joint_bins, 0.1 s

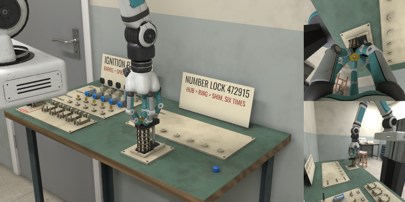R joints -2 35 128 1 17 65, 454 18 109, 0 0 -100, 45 -89 0, 21, tips 0 -19 144, 18 -7 145, 11 15 145, -12 15 145, -18 -6 145. Torso joints 869. Base. Camera -225 -894 593, 58 74 -35, 78 -62 -1

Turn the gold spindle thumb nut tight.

128 128 128 126 128 146 10 128 128 128 128 128 128 128 128 128 128 128 128 128 128 128 128 128 128 128
